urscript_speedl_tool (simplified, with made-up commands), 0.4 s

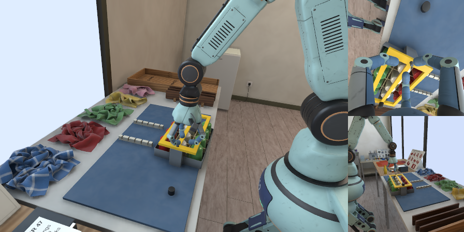R 66 404 571, 0 100 1, -94 0 35, 34, tips 0 -25 132, 21 13 133, -22 12 132. Base. Camera 1331, 4 47 88, 100 -8 0

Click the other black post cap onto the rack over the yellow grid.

speedl(in_tool([0.210, -0.018, 0.058, 0.00, 0.00, 0.00]), a=5)
rq_move(194)
set_thumb([0.000, 0.000, 0.000])
set_index([0.000, 0.000, 0.000])
set_middle([0.000, 0.000, 0.000])
set_base([0.000, 0.000, 0.000])
